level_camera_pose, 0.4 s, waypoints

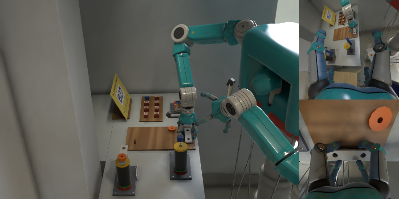R 142 1072 1458, 1 100 -2, 73 1 68, 60, tips 0 -37 123, 37 0 123, 0 37 123, -37 0 123. L 196 715 1090, -21 63 75, 84 -27 46, 126, tips 0 73 123, 73 0 123, 0 -73 123, -73 0 123. Base. Camera 1091, -2 51 86, 100 4 0
R535768614501600498573501568060t500500500i500500500m500500500r500500500 L549679523479563575584473546126t500500500i500500500m500500500r500500500 B500500500

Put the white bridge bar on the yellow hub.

R536768614501600499573500569042t500512500i488500500m500488500r512500500
